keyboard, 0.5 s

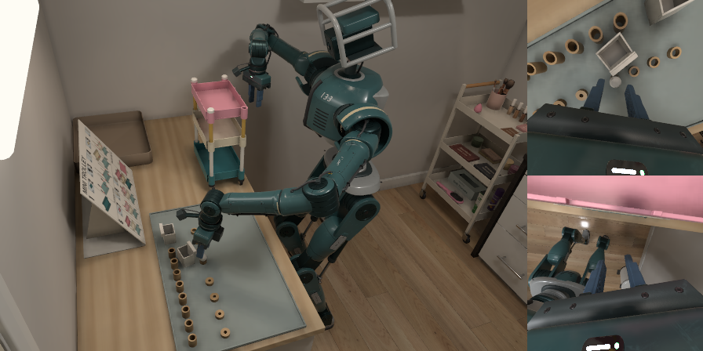R 16 752 1430, -1 100 0, -65 0 76, 34. L -124 978 870, -17 98 6, 31 0 95, 38. Base. Camera 1049, 4 61 79, 100 -7 0

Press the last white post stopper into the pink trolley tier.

L> f2 w1
